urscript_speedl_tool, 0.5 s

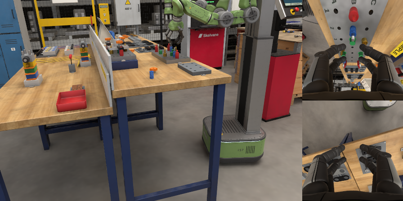R 147 155 2204, 0 100 0, 0 0 -100, 36, tips 18 -26 146, 18 26 147, -18 26 147, -18 -26 147. L 142 217 1613, -11 92 39, -96 0 -27, 32, tips 19 24 147, 18 -24 147, -18 -25 146, -18 24 147. Base. Camera 1225, -1 37 93, 100 4 0

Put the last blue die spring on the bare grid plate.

speedl(in_tool([0.000, 0.000, 0.000, 0.00, 0.00, 0.00]), a=5) # right
rq_move(183) # right
set_thumb([0.000, 0.000, 0.000]) # right
set_index([0.000, 0.000, 0.000]) # right
set_middle([0.000, 0.000, 0.000]) # right
set_ring([0.000, 0.000, 0.000]) # right
speedl(in_tool([-0.002, 0.001, -0.003, 0.00, 0.00, 0.00]), a=5) # left
rq_move(189) # left
set_thumb([0.000, 0.000, 0.000]) # left
set_index([0.000, 0.000, 0.000]) # left
set_middle([0.000, 0.000, 0.000]) # left
set_ring([0.000, 0.000, 0.000]) # left
set_base([0.001, 0.000, 0.000])
